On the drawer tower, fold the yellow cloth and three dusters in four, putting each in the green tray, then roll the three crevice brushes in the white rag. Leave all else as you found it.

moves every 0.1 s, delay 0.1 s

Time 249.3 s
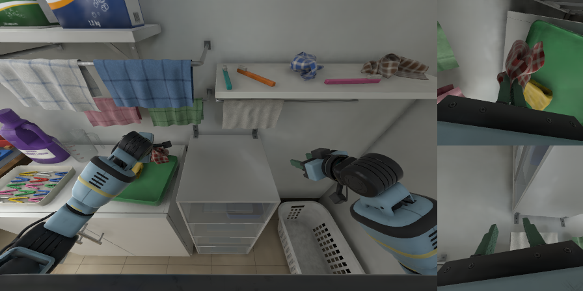C543 R569601336488564576407520469051e613610244 L420618365473570566492567426004e396605267 E500543

L500500500
hold
hold
hold
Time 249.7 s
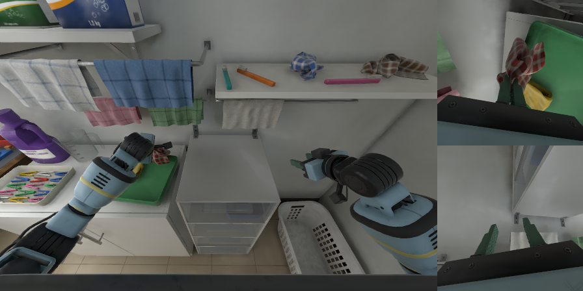C543 R569601336488564576407520469051e613610244 L420619365473570566492567426004e396605267 E500543

hold
hold
hold
hold
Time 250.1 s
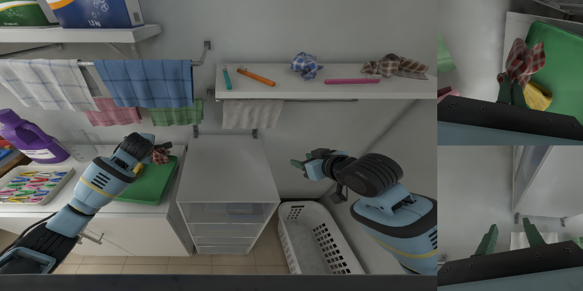C543 R569601336488564576407520469051e613610244 L420619365473570566492567426004e396605267 E500543

hold
hold
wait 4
L500504499501500500500
L500508499
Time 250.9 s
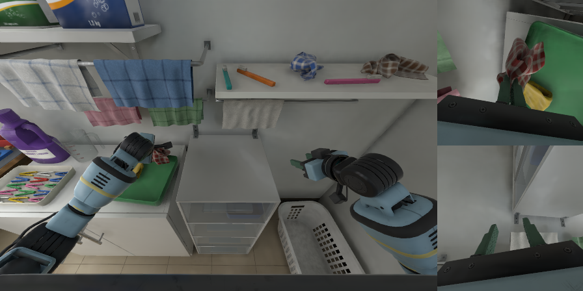C543 R569601336488564576407520469051e613610244 L420619365473570566492567426004e396605267 E500543

L499512498502500499500
L499514497502500499500
L499516495503500499500
L499517494503500500500
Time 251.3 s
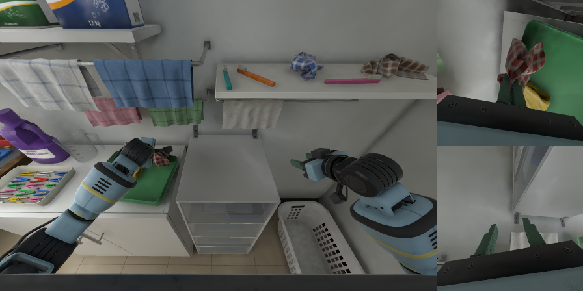C543 R569601336488564576407520469051e613610244 L420623364473568568492569428004e395607264 E500543

L499517493502500500500e495505488
L499516493502500500500e495504489
L499516491e496505488
L499516490501500499500e496506487
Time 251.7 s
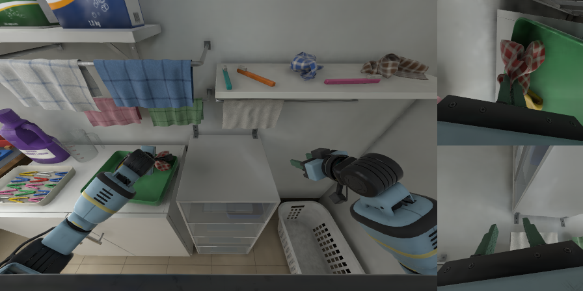C543 R569601336488564576407520469051e613610244 L419631361473566570492571430004e394610259 E500543

L499515489e496505487
L498515488
L498514488
L498515488
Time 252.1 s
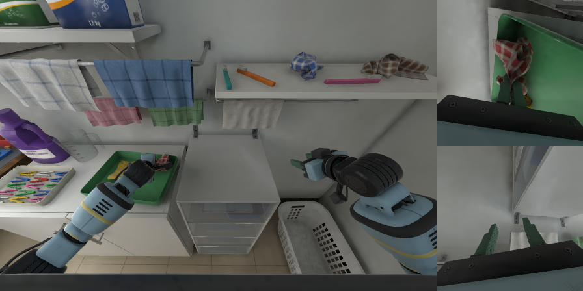C543 R569601336488564576407520469051e613610244 L419637357474566571492572431004e392612254 E500543

L498513487
L498511486
L498509486
L499508486
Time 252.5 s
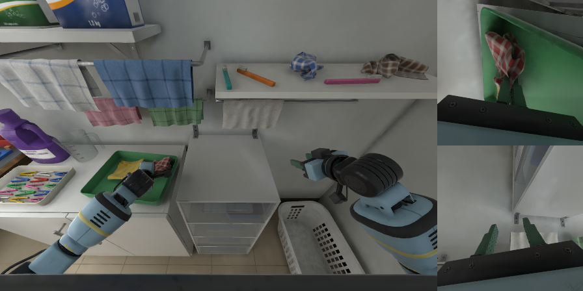C543 R569601336488564576407520469051e613610244 L418643351474566571492572431004e391614248 E500543

L499506489
L498504492e495499494
L499501495e496498497
L500501498e498499499
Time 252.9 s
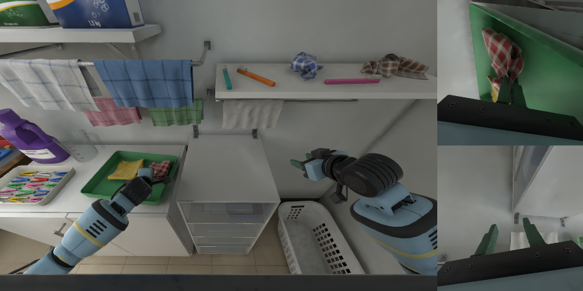C543 R569601336488564576407520469051e613610244 L417645346474565571492572431004e389614244 E500543

hold
hold
hold
L500500500500500500518
hold
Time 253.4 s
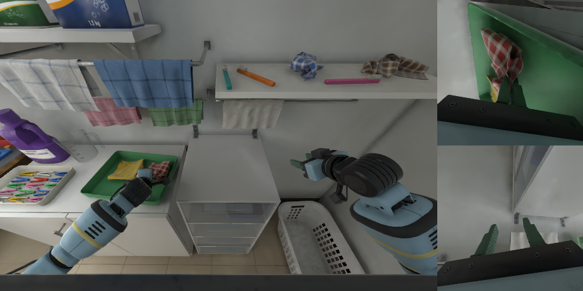C543 R569601336488564576407520469051e613610244 L418645346474566571492572431004e389614243 E500543

hold
hold
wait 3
L500499498500500501500
L500497496500500501503
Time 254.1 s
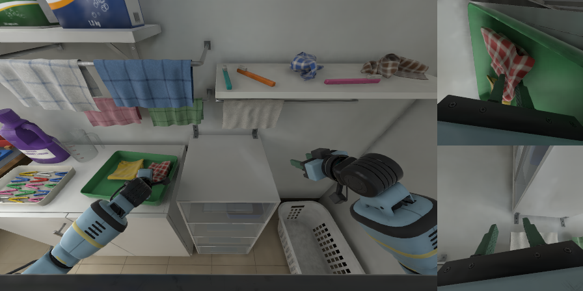C543 R569601336488564576407520469051e613610244 L418645346474566571492572431022e389614243 E500543

L500495491
L499493488499500500500
L498492485
L498490484498500501500
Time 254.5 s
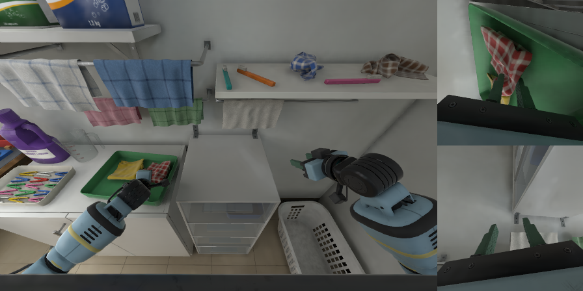C543 R569601336488564576407520469051e613610244 L417643342474566571492571430025e387614241 E500543

L498489484
L498487485498500500500
L499487487498500500500e491494498
L498485491498499500505e492493501
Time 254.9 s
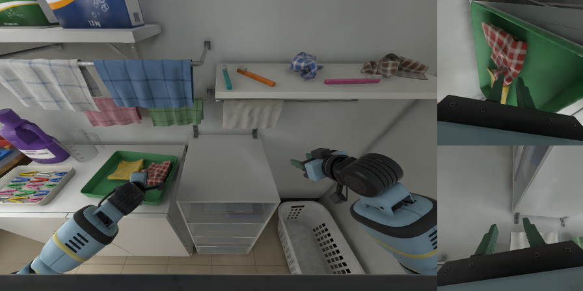C543 R569601336488564576407520469051e613610244 L417639335473567569491570429025e384612238 E500543

L497485495
L495484497499500500504
L494486498
L493484498500500501504
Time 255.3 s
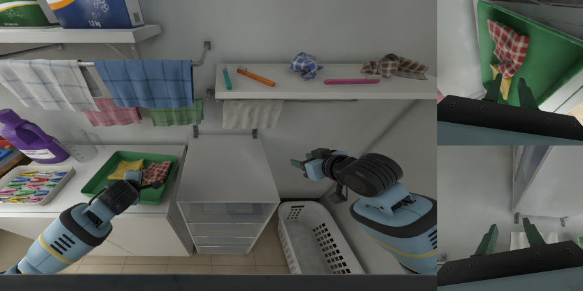C543 R569601336488564576407520469051e613610244 L415632333473569567492568427032e381609238 E500543

L493483499
L491482499499500500500
L490483499
L491484499500500500504
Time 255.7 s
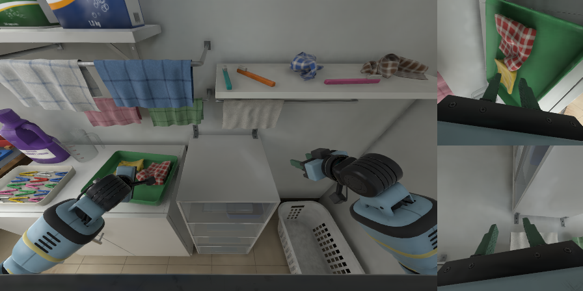C543 R569601336488564576407520469051e613610244 L412625332473569567491568427036e378607239 E500543

L493487500500500500500e492492503
L494490500e493492503
L497495500
hold
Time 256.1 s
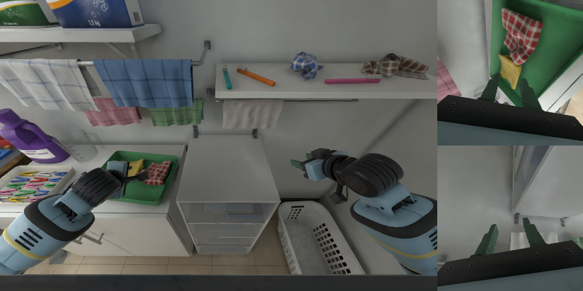C543 R569601336488564576407520469051e613610244 L409619331473569567491567426040e375603239 E500543

hold
L501500502499502501500
L501500504498505502500
L502500506497508503500
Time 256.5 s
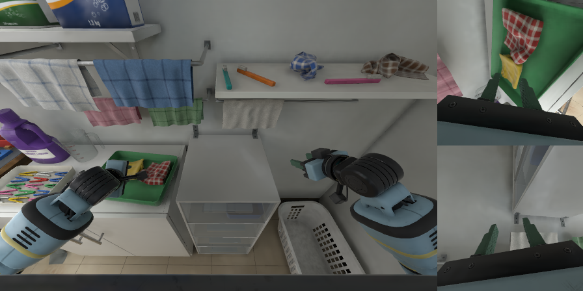C543 R569600336488564576407520469051e613610244 L409619332474570567489566426040e375603240 E500543

L503501507497511504503
L503501508497513505500
L504501508496514506500
L504501508496514505500
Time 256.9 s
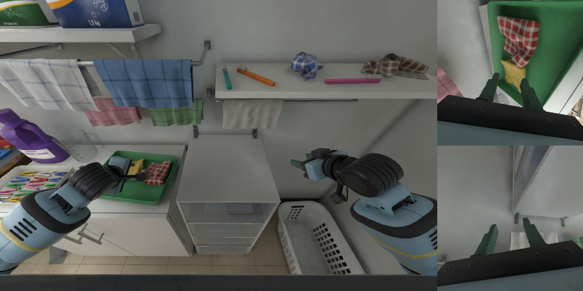C543 R569600336488564576407520469051e613610244 L410619335480571567472562426043e373600241 E500543

L503502509496513505500
L503502509496513505500
L504502509496514506503
L504502508496514506500e496490507
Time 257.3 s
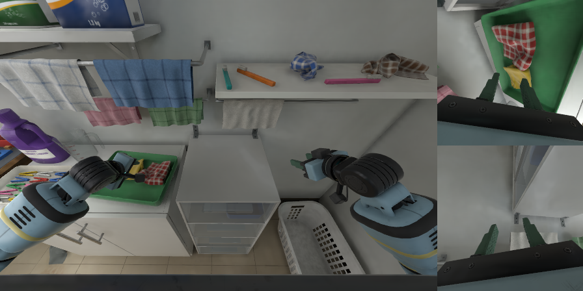C543 R569601336488564576407520469051e613610244 L412620339488574566453554430043e371597244 E500543

L504503508496514505500e496490507
L503503509497514505500
L503504509496514505500
L503503508496514505500
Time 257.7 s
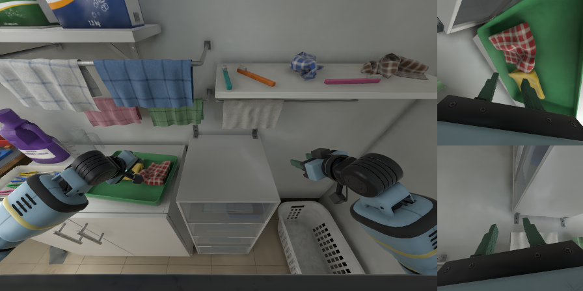C543 R569601336488564576407520469051e613610244 L413622343495577563435545439046e370593247 E500543

L503504508496513505503
L503504508496513506500
L503504508496514506500
L503504508496514505500
